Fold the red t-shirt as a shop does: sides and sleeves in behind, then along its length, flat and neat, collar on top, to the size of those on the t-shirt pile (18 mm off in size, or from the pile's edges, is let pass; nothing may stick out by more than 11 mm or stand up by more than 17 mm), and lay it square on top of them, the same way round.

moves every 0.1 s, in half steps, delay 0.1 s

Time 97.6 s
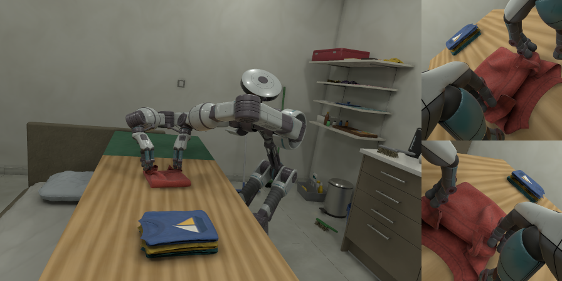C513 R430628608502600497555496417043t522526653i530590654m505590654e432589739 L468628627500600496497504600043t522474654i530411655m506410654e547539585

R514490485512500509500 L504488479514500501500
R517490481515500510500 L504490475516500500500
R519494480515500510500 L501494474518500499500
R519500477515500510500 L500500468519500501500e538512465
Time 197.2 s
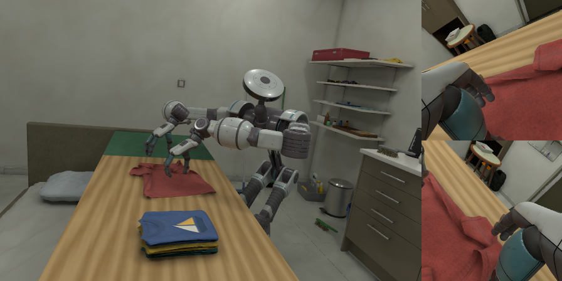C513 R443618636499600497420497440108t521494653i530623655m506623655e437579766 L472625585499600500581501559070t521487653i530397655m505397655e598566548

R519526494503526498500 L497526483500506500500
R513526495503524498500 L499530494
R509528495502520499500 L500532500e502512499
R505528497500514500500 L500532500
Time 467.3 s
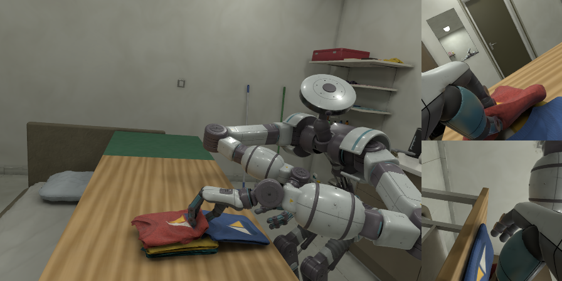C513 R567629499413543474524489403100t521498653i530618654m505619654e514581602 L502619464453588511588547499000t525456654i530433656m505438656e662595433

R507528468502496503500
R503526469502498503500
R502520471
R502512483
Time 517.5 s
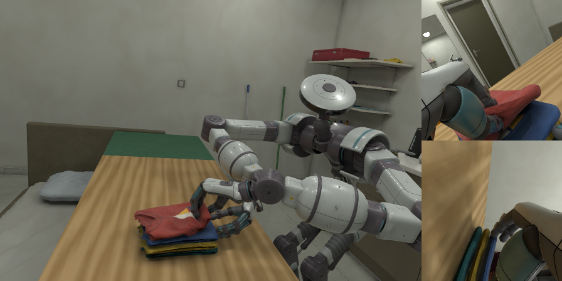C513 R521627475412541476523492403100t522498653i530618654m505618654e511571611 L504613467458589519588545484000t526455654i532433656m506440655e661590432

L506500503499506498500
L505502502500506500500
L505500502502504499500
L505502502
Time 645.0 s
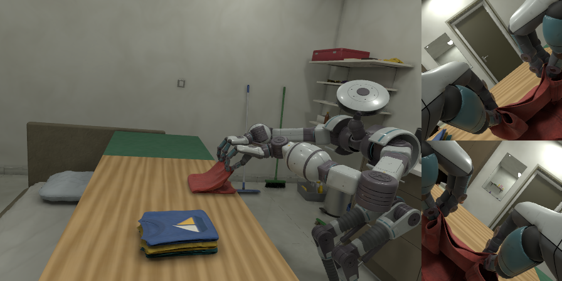C513 R528611613450585483424448461000t521549654i531565655m504559654e604598744 L535610578448585494585552498000t527445653i530424653m511435657e652586485

R500500500 L500500500
hold
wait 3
R503504501499500503500 L503504501499500503500
R505510502 L507510501
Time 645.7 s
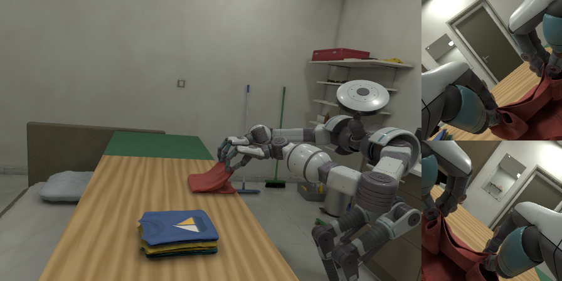C513 R528611613450585483424447462000t521549654i531565655m504559654e605599744 L535611578447585493585553498000t527445653i530424653m511435657e652586485

R510518501498500505500 L510518501498500505500
R513520502498500508500 L511520503499500507500
R515526503499500510500 L514526504499500510500
R515530503499500510500 L516528505497500511500e511524496
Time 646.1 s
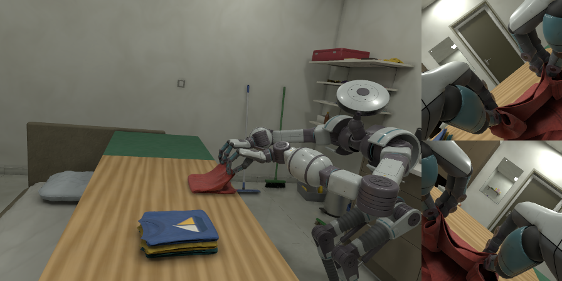C513 R530614613446582482427443462000t521549654i531565655m504559654e606602745 L537614578444582493583556498000t527445653i530424653m511435657e654590485

R517534502497500511500 L518534504497500511500e513526495
R517536502497500511500 L518534504498500513500e514528497
R517536502498500513500 L518538504498500513500
R516536500498500513500e517530506 L516536505497500511500
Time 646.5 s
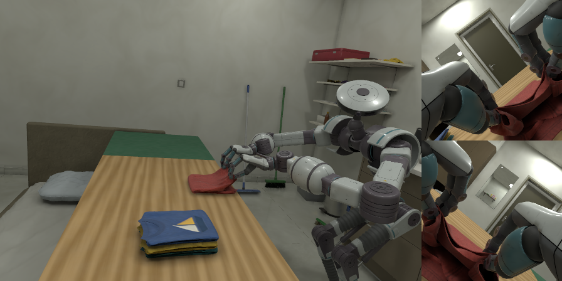C513 R533621614440578481431437463000t521549654i531565655m504559654e610608747 L541621579437577491578563496000t527445653i530424653m511435657e656595484

R516538500497500511500e517526509 L515536503497500511500
R513534502499500510500e517526509 L513534502497500511500
R511530503499500510500 L510532501499500510500
R510528501498500508500 L508528502499500507500
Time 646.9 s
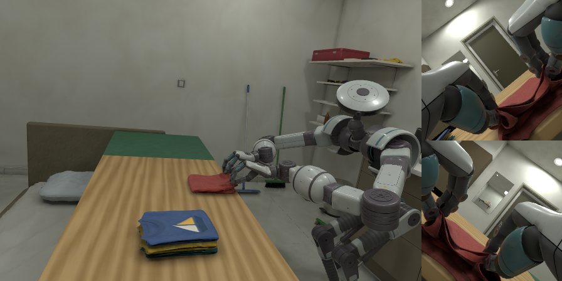C513 R536628614434572480436432464000t521549654i531565655m504559654e613614748 L543628580432572490573568495000t527445653i530424653m511435657e659602484

R505522502 L505520502498500505500
R503516501499500503500 L504516500
R501508502499500503500 L502508499499500503500
hold
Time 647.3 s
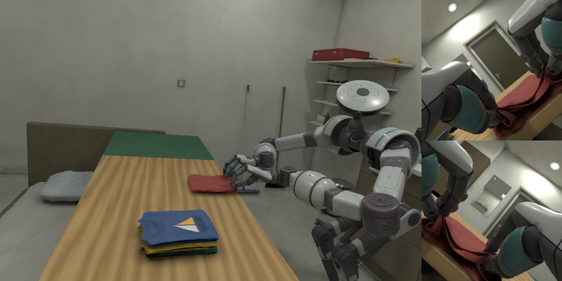C513 R537632614431570479439429465000t521549654i531565655m504559654e616618749 L544632580429570489571571495000t527445653i530424653m511435657e661606484

hold
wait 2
R499494498499500498500 L500494500502500499500
R499486498 L498488501503500498500
R498478497497498495500 L496478500505502497500
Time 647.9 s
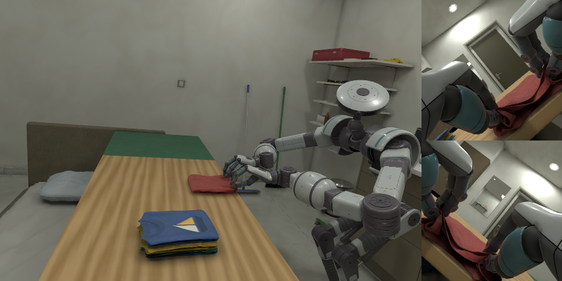C513 R537632614431570479439429465000t521549654i531565655m504559654e616619749 L544632580429570489570571495000t527445653i530424653m511435657e661606484

R496474498494498494500 L496474500505502497500e497478495
R494468497493498492500 L493468499507502496500
R493466495495498491500e486474499 L491464500509502495500
R490462494494498490500e484468500 L489464501511502491500
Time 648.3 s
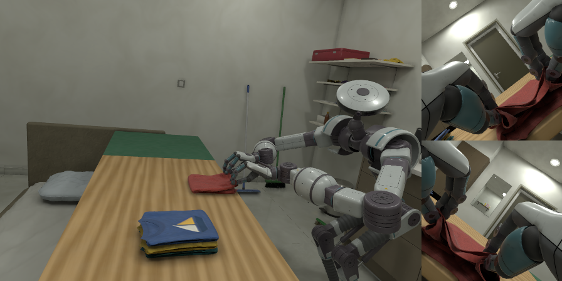C513 R536627614434571476436430467000t521549654i531565655m504559654e615616749 L543626580430571493572570497000t527445653i530424653m511435657e661603483

R489464493493498488500 L487464501511502491500
R487464494493500488500 L485464502511500491500
R485468495493500488500 L484470500511500491500
R485472495496498489500 L484470500509502492500
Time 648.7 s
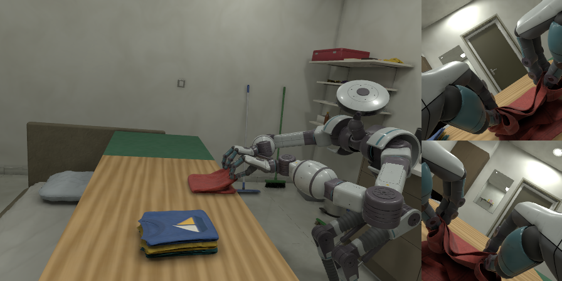C513 R534619612441575472431434469000t521549654i531565655m504559654e612611748 L541620580435576499576565502000t527445653i530424653m511435657e659598483

R487476494496498489500 L487478501509502492500e493478499
R490480494495500491500 L489480501508500493500
R492488498496500493500 L491486500504500495500
R497496499 L496496500502500499500
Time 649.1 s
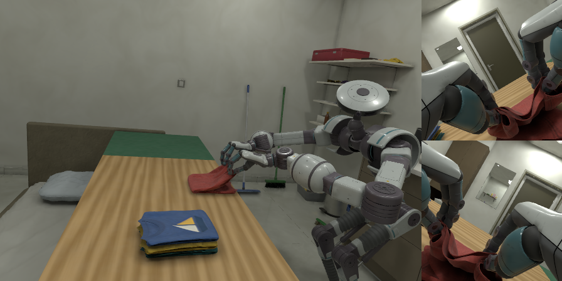C513 R532614611447579469426439471000t521549654i531565655m504559654e609607747 L538615581439579505579561505000t527445653i530424653m511435657e657594483

R502504499499500503500 L500504500
R506512499 L505510502500500504500
R506514499498500505500 L507514501498500505500
R507516501498500505500 L507518501498500505500
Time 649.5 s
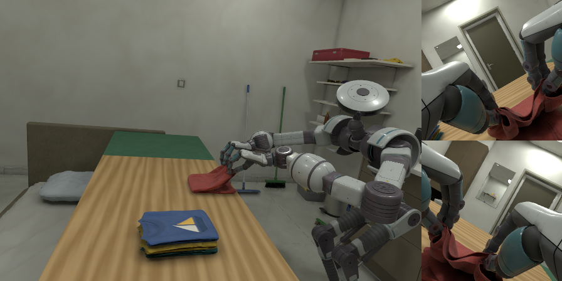C513 R532615611447579468426439471000t521549654i531565655m504559654e609608747 L538615581439579506579561506000t527445653i530424653m511435657e657595483

R508520502498500505500e511512507 L508518502498500505500
R508522502499500507500 L508520502499500507500
R508522502498500508500 L511522503499500507500
R510526501498500508500 L510526501498500508500
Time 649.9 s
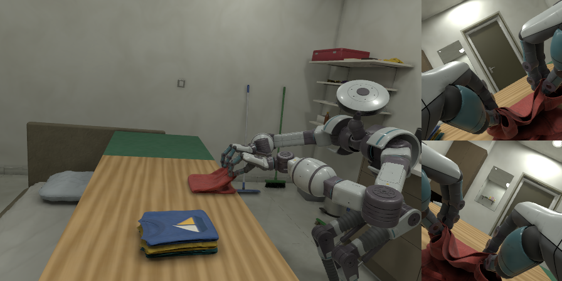C513 R533618611444576468429435472000t521549654i531565655m504559654e611611748 L540618581435576505576565505000t527445653i530424653m511435657e659599483

R508524502499500510500 L508526502498500508500
R509526504500502509500 L510526501496498509500e507518501
R509524504502502508500 L512524500495498507500
R510524506502502508500 L511522499495496507500
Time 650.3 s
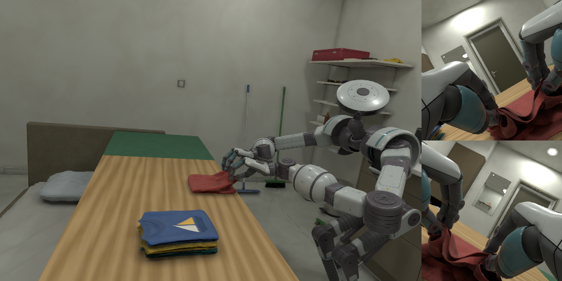C513 R535623611439572467433431473000t521549654i531565655m504559654e615616749 L541623581431572503572569504000t527445653i530424653m511435657e661603483

R510522506502504508500e510518501 L510524497496496505500
R508524507501504506500e508516502 L508524498496496505500
R506520506501504506500e507514501 L507520496496496505500
R504520507503504505500 L507518496496496505500
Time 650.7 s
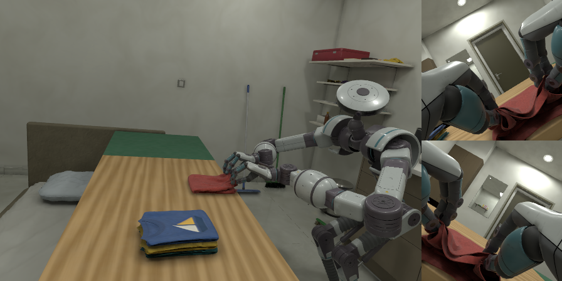C513 R537628613434569470436428473000t521549654i531565655m504559654e617620749 L543628581428570499569572504000t527445653i530424653m511435657e662607483

R504516507503504505500 L507516496496498505500
R501514506 L507516496497498502500
R501512506501502502500 L504512495497498502500
R500510504501502502500 L502508496
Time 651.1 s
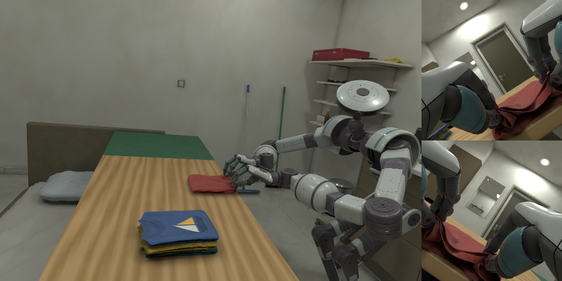C513 R537631614432567472438426473000t521549654i531565655m504559654e618622750 L545631580426567496567574503000t527445653i530424653m511435657e664610484

R502508503 L501506497498498501500
R501504502501500502500 L501504497
hold
hold
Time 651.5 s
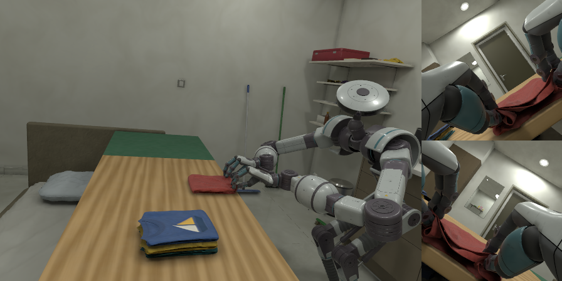C513 R537633615431567473439426473000t521549654i531565655m504559654e619623750 L545632579426567494567574503000t527445653i530424653m511435657e664611484

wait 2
R498496501t504531486i497481491m503494496 L500496500500502500500t498474487i499514495m496513492
R497492499502498499500t501505496i499506500m501512501 L500492500497504499500t496500498i500498500m495495498
R500490500t501475500i501526500m501535501 L499492498t495531501i500480501m498471500
R502492499t502465501i503534501m500539502 L500492500499500498500t495540501i500474501m498461501
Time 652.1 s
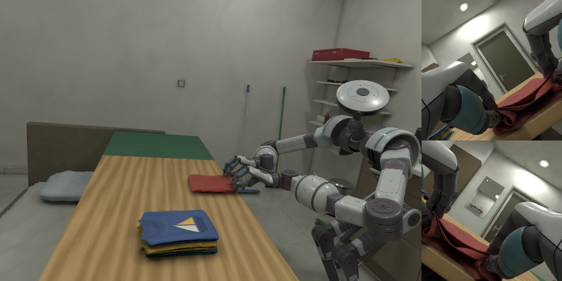C513 R537632615431567473439426473000t520549653i526567655m505563654e619623750 L545632579426567494567574501000t526445652i529423653m508435655e664610483

R503494501t500465501i502525499m501525500 L501492502501500497500t497538501i500477501m499471499
R503494501502500499500t500483500i501515499m501513499 L503492501t499519499i500490500m499487498
R505496502t500490499i501506499m501505499 L504496500t500511500e500488496
R510496501501502497500t500492499 L507494501
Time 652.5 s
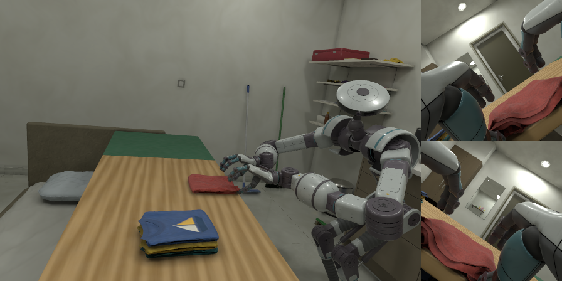C513 R537630615431567473439426472062t521518654i530600655m505600655e618622750 L545630579427568494568573501067t521484653i530396655m506398655e664609483

R513494502t500493499 L510492501501500497500t500501500
R515494503t500497500 L513494502t500499500
R515494503t500501501 L513492502
R515494503501500497500t500503501e498490505 L513494502499502498500t500499500
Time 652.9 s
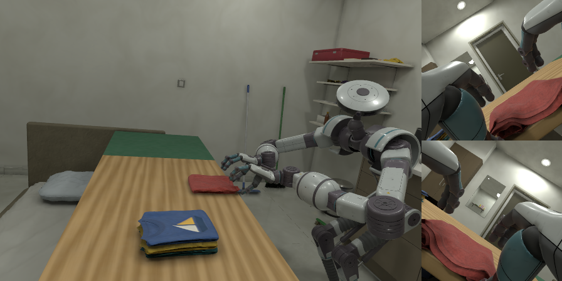C513 R540629616432568474438427472073t521510653i530603655m506603655e619621751 L547629579428569495569573501072t521488653i530396654m506396655e664607482

R515496503e498490504 L513498502501502497500
R514498501501500497500e499494503 L514500504
R514504501501502497500e501500502 L513504506501500497500
R513504502501502497500 L512504505
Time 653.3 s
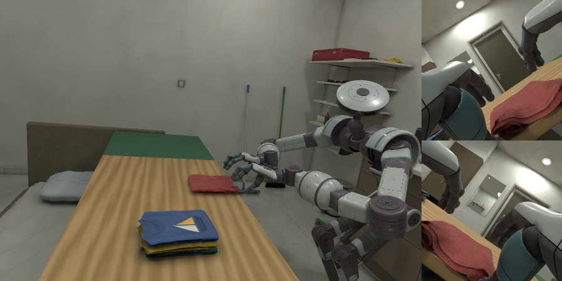C513 R543628616433569475436428472070t521513654i530603655m506603655e619620752 L550628580428570496570572501071t521488653i530396654m506396655e665607482

R510508501500500496500 L509508504500502496500
R504508500500500496500 L505508504502502495500
R499508498502500495500 L499508503
R496508498 L497508502501500497500
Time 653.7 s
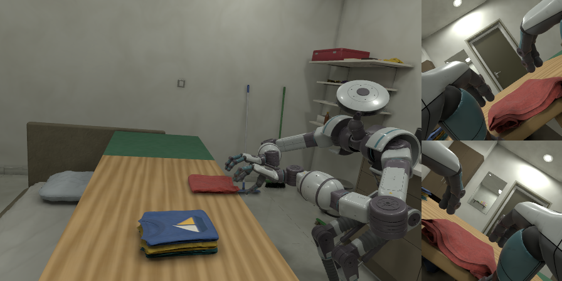C513 R545630616434571475434430472070t521513654i530603655m506603655e619620752 L552630581430572496572570501071t521488653i530396654m506396655e666607481

R495508498502500495500 L496510500500500496500
R495508498 L494508501502500495500
R495508498502502495500 L494510501502500495500
R496512498502502495500 L493510499502500495500
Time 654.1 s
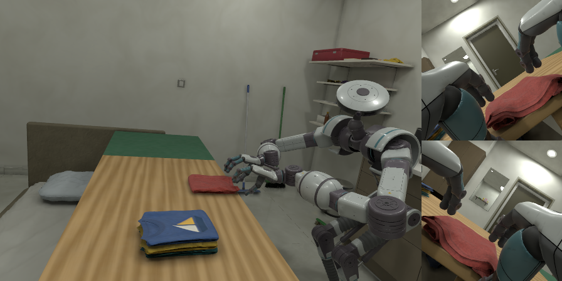C513 R544631616437573476432432472070t521513654i530603655m506603655e618620751 L551632581432573497573568501071t521488653i530396654m506396655e665607482

R495514498502500495500 L495512498501500493500
R493516499501500493500 L495514498501500493500
R496516500501500493500 L496516500501502493500e496492500
R497514499501500493500 L496516500502502495500e497496502
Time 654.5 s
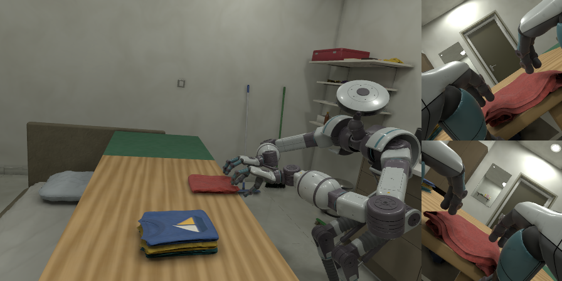C513 R543635616440576477429435471070t521513654i530603655m506603655e618620750 L550634581436577497577564501071t521488653i530396654m506396655e664607482

R499510498 L497510499502500496500e497496499
Le498498501
R500502500
hold
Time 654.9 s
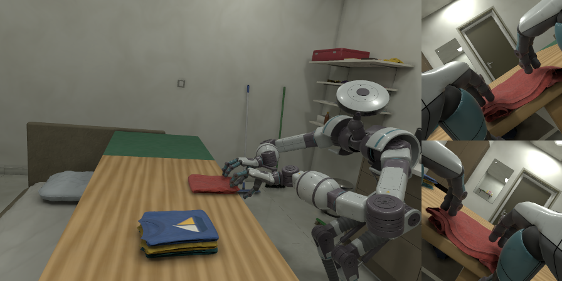C513 R543637615442578477427438471070t521513654i530603655m506603655e617620750 L550637581438578499578562502071t521488653i530396654m506396655e663606482

hold
hold
R496500500t500502500i500497500m500496500 L497500499499500498500t500497500i500504500m500504500
R494500501501500497500t500504500i500495500m500495500 L495502496501502497500t500495500i500505500m500505500
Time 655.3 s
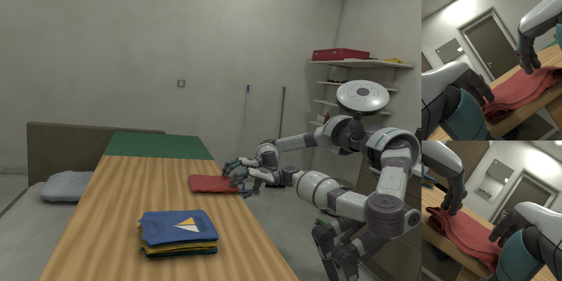C513 R543637616442578477427438471070t521513654i530603655m506603655e617620750 L550637581438578499578562502071t521488653i530396654m506396655e663606482

R491502500500498496500m500495500 L493502495502502496500i500505500m500505500
R489504501499498494500t500504500i500495500m500496500 L493504495504502495500t500496500i500505500m500505500
R489506501499498494500t500504500 L491504496504502495500t500496500m500503500
R491506500498498492500 L491506496503502494500
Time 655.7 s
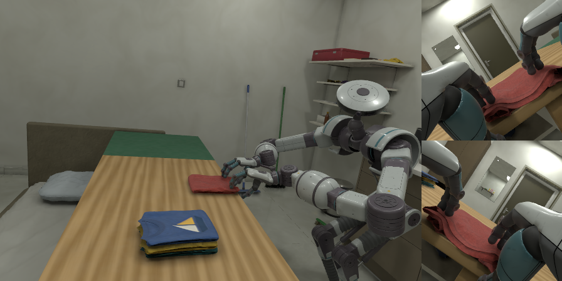C513 R541637616445580476425440471059t521517654i530597655m506597655e617620750 L548637581440580501580560502059t521482653i530403655m506403655e664605482

R493506499498498492500t500507499i500495499m500496499 L492506498504502491500t501487498i500509499m500505499
R495504498500500491500t500501500i499500500m500499500e491484500 L495506498504500491500t500499500i501500500m500501500
R496506500503500489500i500501500 L496506500503500489500i500498500m500499500
R496506500503500489500t500498500 L496506500501500490500
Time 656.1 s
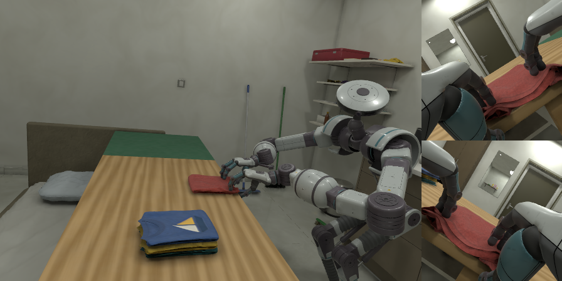C513 R540639616450583475422444471052t522521653i530594655m506595654e616618750 L547639580445583503583555503049t522476653i530407654m506406654e663604482

R497508499501500490500m500501500 L496506500501500490500
R496506498501500490500 L498508501502500492500m500499500
R498506497502500492500 L497506499502500492500
R499504498502500495500 L497508499501500493500
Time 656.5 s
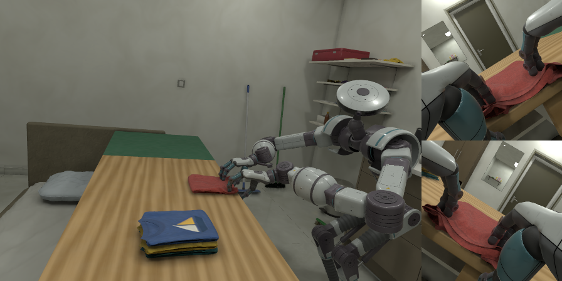C513 R540640615456587477419451470055t521520653i530596655m506596654e614616749 L547640580450587504587550504055t521479653i530405654m506404654e662602482

hold
R498504501 Li500499501
hold
Lm499501501
Rm499499500
Rt500502500i500498500m500498500 L500506500500500500500t500498500i500503500
